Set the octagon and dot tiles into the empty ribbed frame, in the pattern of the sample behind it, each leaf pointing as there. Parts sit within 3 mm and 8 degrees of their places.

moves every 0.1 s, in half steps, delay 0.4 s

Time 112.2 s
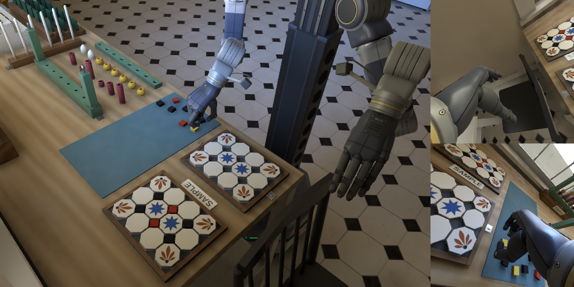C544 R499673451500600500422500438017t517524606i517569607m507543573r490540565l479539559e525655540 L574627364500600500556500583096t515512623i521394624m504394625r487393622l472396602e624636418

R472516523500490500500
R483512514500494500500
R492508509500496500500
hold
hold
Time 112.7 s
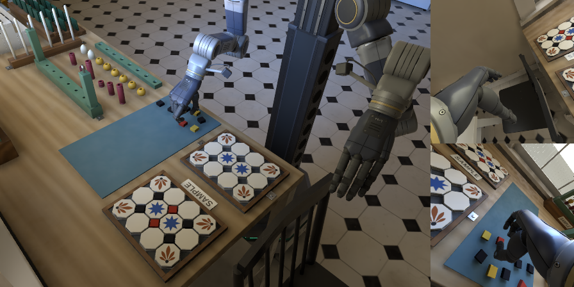C544 R485676461500600500438500422018t516523606i517571607m507543574r490540566l479539560e528654549 L574627364500600500556500583096t515512623i521394624m504394625r487393622l472396602e624636418

hold
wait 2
R501510501500498500500
R501520501
R500522503500498500500
R500520503
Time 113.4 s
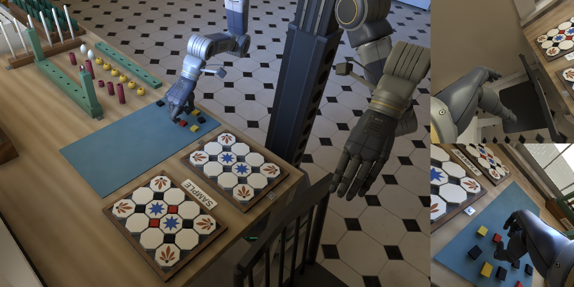C544 R482678463500600500441500420019t516523606i517571607m507543574r490540566l479539560e529654550 L574627364500600500556500583096t515512623i521394624m504394625r487393622l472396602e624636418

R500516503
R500512503
hold
hold
Rt501504500i501496500
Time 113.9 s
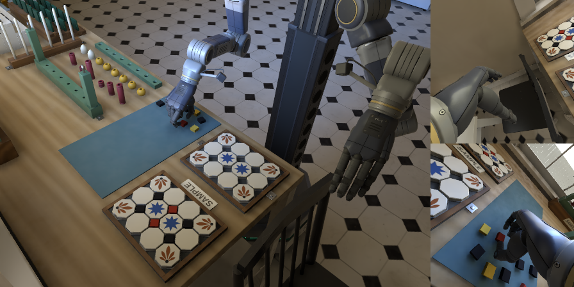C544 R482682463500600500442500419019t516523606i517571607m507543574r490540566l479539560e529654552 L574627364500600500556500583096t515512623i521394624m504394625r487393622l472396602e624636418

Rt501505500
Ri501496500
Ri500496500
Ri500496500
Rt500501500i500496500
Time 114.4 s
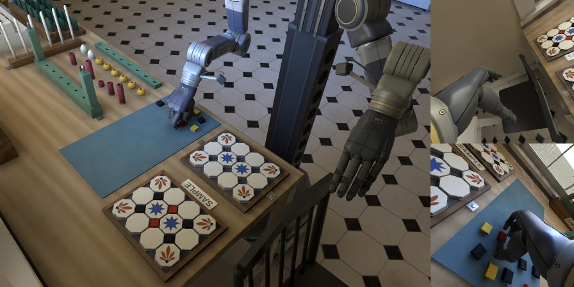C544 R482684463500600500442500419016t517525606i517569607m507543574r490540566l479539560e529653552 L574627364500600500556500583096t515512623i521394624m504394625r487393622l472396602e624636418

Rt500503500i500496500
Rt500503500i500496500
Ri500498500
Rt500501499m500500499r500500499l500500499
Rt501504498i501496498m500500497r500500497l500500497
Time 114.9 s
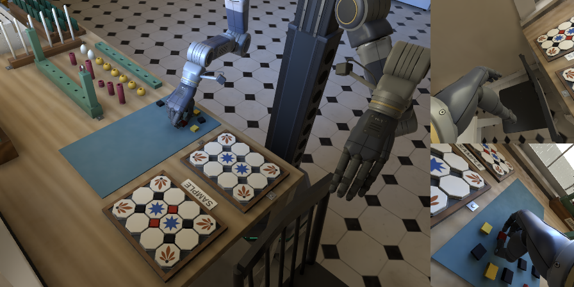C544 R482684463500600500442500419009t517529606i518563607m507543574r490540566l479539560e529653552 L574627364500600500556500583096t515512623i521394624m504394625r487393622l472396602e624636418

Rt501505497i501494497l501500497
R501498501m500500497r500500497
R501484501t500507497i501493497m500500497r500500497l501501497
R504468498500498500500m500500497
R516456477500490500500m500500497r500500497l500500498
R534454453500482500500m500500497r500500497l500500498
R547468434500478500500
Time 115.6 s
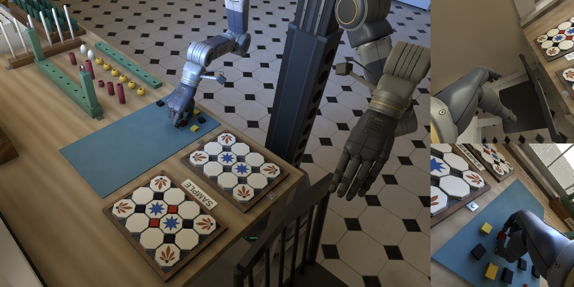C544 R482684463500600500442500419008t518530607i518562608m507543571r490540563l479539557e529653552 L574627364500600500556500583096t515512623i521394624m504394625r487393622l472396602e624636418

R554484424500474500500m500500497r500501497l500501498
R558494420500470500500
R559498418499470499500
R558498420499470499500m500501498r499501499l500501499
R556498418497468500500
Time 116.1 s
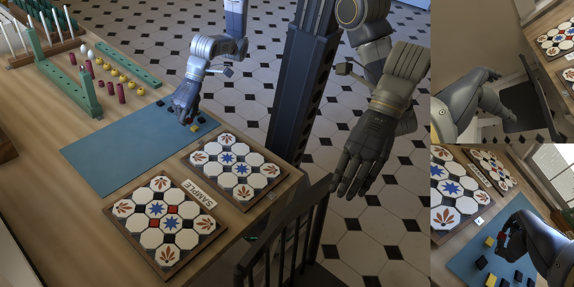C544 R489674454500600500451500413007t518530607i518562608m507543567r490540559l479540553e527655542 L574627364500600500556500583096t515512623i521394624m504394625r487393622l472396602e624636418

R556500418497470500500e500490434
R555504422500472500500m500501499r500502499
R551508432500478500500
R540514444497484500500
R528516463497488500500
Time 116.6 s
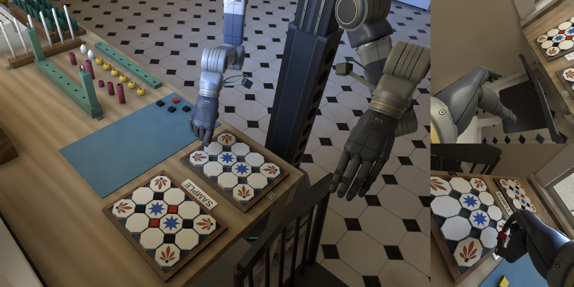C544 R505674430500600500479500402008t518530607i518562608m507544563r490541557l478542551e523655525 L574627364500600500556500583096t515512623i521394624m504394625r487393622l472396602e624636418

R517514480499494499500
R507506493
hold
hold
R500500503
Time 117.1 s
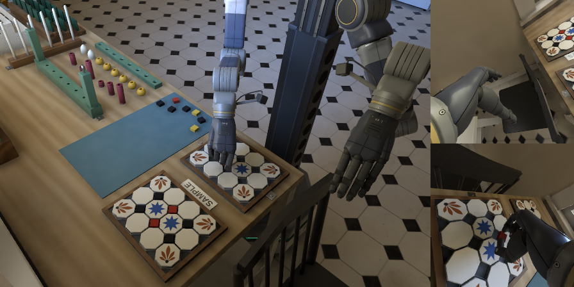C544 R517677413500600501498501400008t518530607i518562608m507545562r490543556l478542551e524651511 L574627364500600500556500583096t515512623i521394624m504394625r487393622l472396602e624636418

hold
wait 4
R497504503505498486500
R497510503512498473500
R496512502513500469500
R497512503513498469500
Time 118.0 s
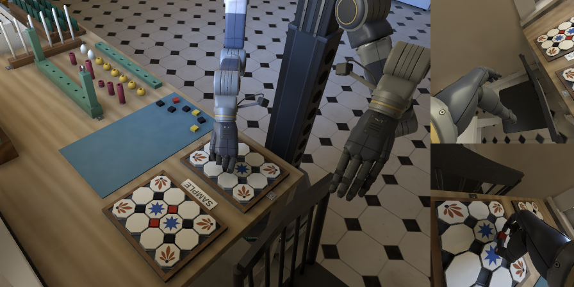C544 R518678411500600500499500400008t518530607i518562608m507545562r490543556l478542551e524651510 L574627364500600500556500583096t515512623i521394624m504394625r487393622l472396602e624636418

R500508503508498477500
R500504503504500490500
R500504503
hold
R499500501
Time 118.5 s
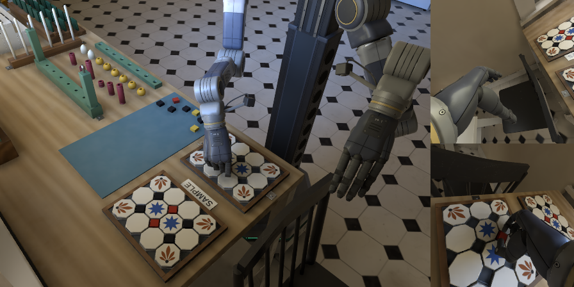C544 R518681412524596511502511401008t518530607i518562608m507545562r490543556l478542551e522649505 L574627364500600500556500583096t515512623i521394624m504394625r487393622l472396602e624636418

R494500500
R494500500
R497500500t499505498i501494498
R497500500t500502499i500498499
R499500501t500499500i500501500
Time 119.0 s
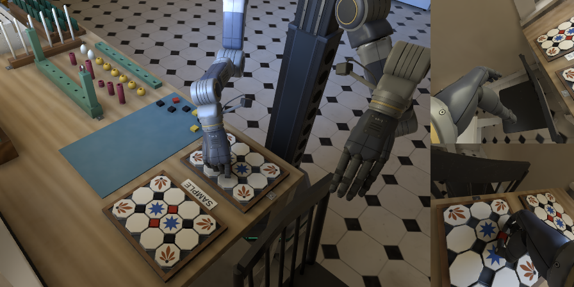C544 R518682412526596512502512401008t518530607i518562608m507545562r490543556l478542551e521648504 L574627364500600500556500583096t515512623i521394624m504394625r487393622l472396602e624636418

Rt500498500i499503500
Rt500496501i499504500
Rt500495500i499506500
Rt500495499i499509500m500499505r500498503l500499501
Rt499497499i499508501m500498507r500497504l501498505
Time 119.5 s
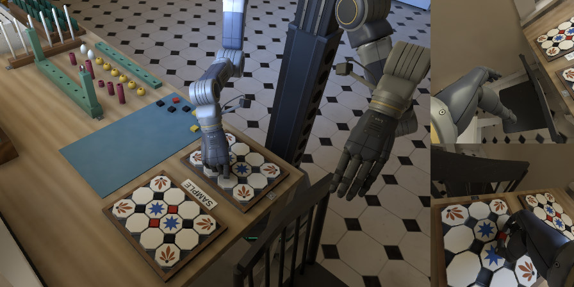C544 R517682411526596512502512401009t518530607i518562608m507545562r490543556l478542551e521648503 L574627364500600500556500583096t515512623i521394624m504394625r487393622l472396602e624636418

Ri499507500m500499508r500499505l500499504
Ri499505501m500500506r500499503l500499503
R500500503499500501500m500500505r500500502l500500502
R503494503492500514500i500502501r500500502
R504488504486500529500i500501501r500500502l501500502
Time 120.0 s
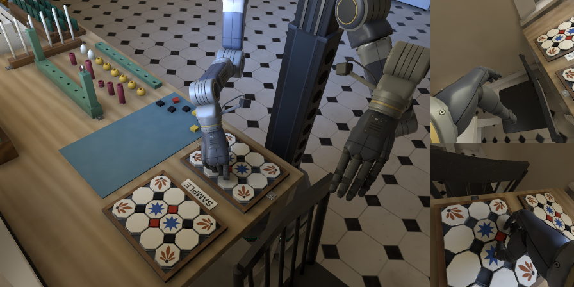C544 R517681411526596512502512401019t517523607i517571607m507544568r490541559l478540554e521648503 L574627364500600500556500583096t515512623i521394624m504394625r487393622l472396602e624636418

R506482506485500536500i500498500r500500502
R507478507485500533500i500497500r500500502l500500502
R502476513492504520500i500497500r500500502
R493474524497510506500r500500502
R483478547500520500500l501499501
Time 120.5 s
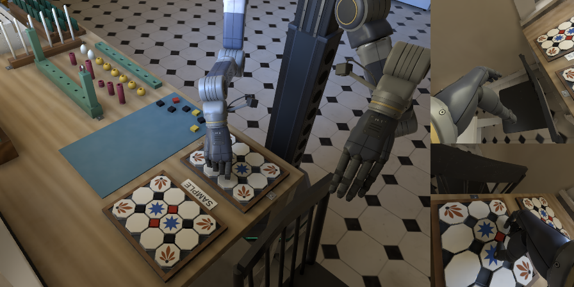C544 R517680411512599505501505400021t517523607i517574608m507543574r490541563l478540557e522650507 L574627364500600500556500583096t515512623i521394624m504394625r487393622l472396602e624636418

R476484568500530500500
R475490575500534500500
R476496574500534500500
R476500568500536500500
R477500564501536501500
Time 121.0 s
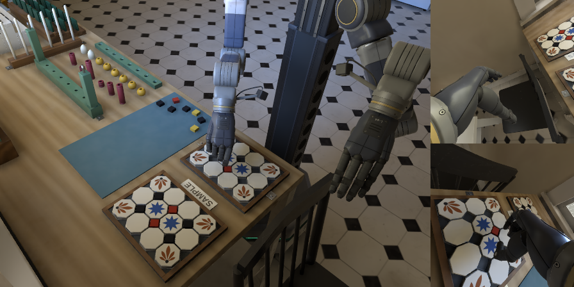C544 R515674418500600500489500401019t517523607i517571608m507543574r490541566l479539560e524652514 L574627364500600500556500583096t515512623i521394624m504394625r487393622l472396602e624636418

R479500563503536500500
R479500566501536499500
R477498564500534500500
R477500567500534500500
R477502570500536500500
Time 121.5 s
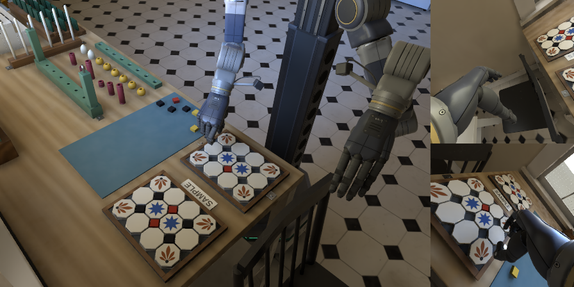C544 R508673437499600500456499410019t517523607i517571608m507543574r490541566l479539560e525655531 L574627364500600500556500583096t515512623i521394624m504394625r487393622l472396602e624636418

R476504571501536501500
R476510568501532501500
R479516563500526500500
R483518547501518499500
R489516531501512499500
